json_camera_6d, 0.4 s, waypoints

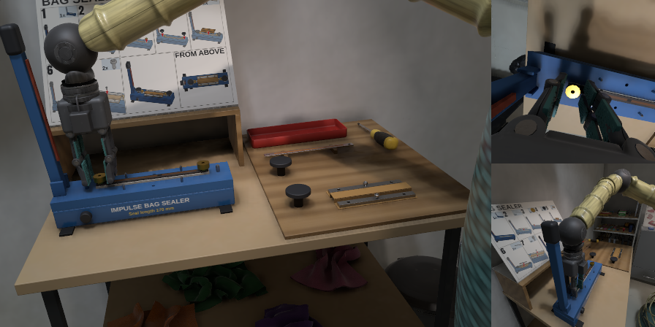R -282 15 880, 8 91 40, 99 -11 6, 33. Base. Camera 435, -7 -92 -40
{"arm": {"position": [-0.282, 0.015, 0.880], "rotation": [-0.102, -0.392, 0.914, 0.992, -0.109, 0.064], "gripper": 0.033}, "base": [0.000, 0.000, 0.000]}

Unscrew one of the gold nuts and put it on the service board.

{"arm": {"position": [-0.282, 0.014, 0.880], "rotation": [0.469, -0.390, 0.792, 0.880, 0.128, -0.458], "gripper": 0.000}, "base": [0.000, 0.000, 0.001]}
